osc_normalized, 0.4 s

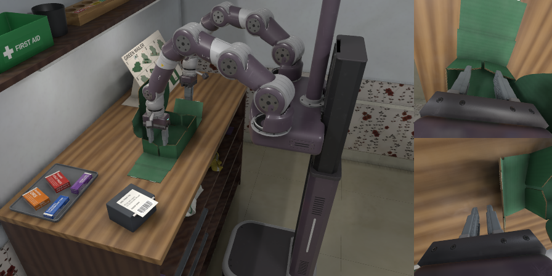R 513 -278 64, 0 20 -98, 3 98 20, 20. L 507 109 81, 0 0 -100, 100 -2 0, 52. Base. Camera -23 1165 908, 24 -78 -57, -96 -29 -1

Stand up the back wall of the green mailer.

[0.006, 0.009, -0.003, 0.000, 0.000, 0.000, 0.58, 0.000, 0.000, 0.000, 0.000, 0.000, 0.000, -0.11, 0.000, 0.000, 0.000]
